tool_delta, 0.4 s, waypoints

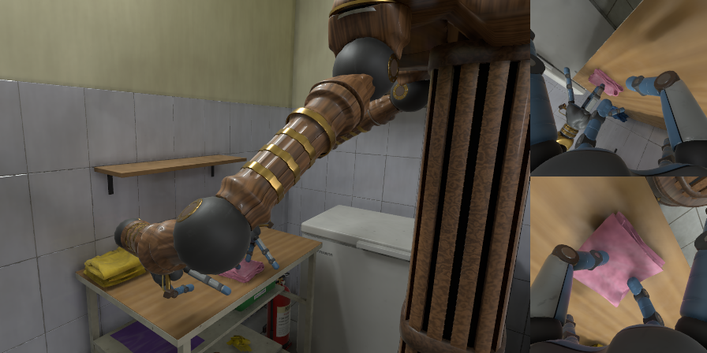R -73 545 1148, 0 100 -1, -49 0 -87, 50, tips 0 -35 179, 146 0 158, 0 35 179, -146 0 157. L -206 483 896, 41 71 58, -41 71 -58, 40, tips 0 29 179, 145 0 159, 0 -30 179, -146 0 158. Base. Camera 592, 0 17 98, 100 -3 0

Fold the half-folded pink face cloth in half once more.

R499500512500500500501t500499500i500500500m500500500r499500499 L500500500500500500499i501500499m500499499r500500500 B500500500
